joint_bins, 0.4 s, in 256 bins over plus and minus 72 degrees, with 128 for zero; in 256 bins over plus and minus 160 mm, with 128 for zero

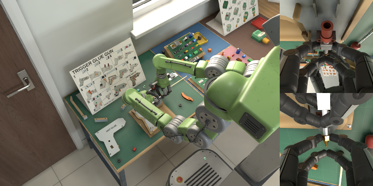R joints -24 24 40 14 39 -108 58, 507 14 787, -22 -1 -98, 98 0 -22, 9, tips 18 -14 146, 18 12 146, -18 6 144, -18 -5 144. L joints 8 5 23 59 82 -113 -151, 506 82 796, 1 -70 -71, 100 0 1, 13, tips 18 14 145, 18 -15 145, -18 -5 145, -18 4 145. Torso joints 743. Base. Camera -98 654 2009, 47 -35 -81, -61 -79 0

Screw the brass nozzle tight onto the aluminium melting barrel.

128 129 127 127 129 128 128 0 128 128 128 128 128 128 128 128 128 128 128 128 128 128 128 128 128 128 128 0 128 128 128 128 128 128 128 128 128 128 128 128 128 128 128 128
